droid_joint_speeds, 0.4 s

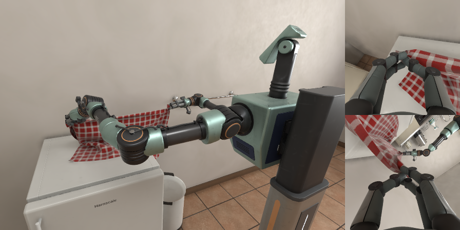R joints 62 -18 36 76 -83 -134, 632 181 1045, -12 99 -8, -80 -5 60, 0, tips 0 -2 142, 12 3 147, -12 -8 142. L joints 13 81 78 58 -48 97, 582 745 1044, 72 41 -56, 34 -91 -23, 0, tips 0 9 144, 12 1 146, -12 1 144. Torso joints 618. Camera -395 687 1419, 83 -43 -35, -44 -90 4

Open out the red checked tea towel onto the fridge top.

[0.38, -0.01, -0.02, -0.06, -0.22, 0.33, 1.00, 0.000, 0.000, 0.000, 0.000, 0.000, 0.000, 0.000, 0.000, 0.000, 0.17, 0.23, 0.06, 0.08, -0.14, 0.16, 1.00, 0.000, 0.000, 0.000, 0.000, 0.000, 0.000, 0.000, 0.000, 0.000, 0.000]
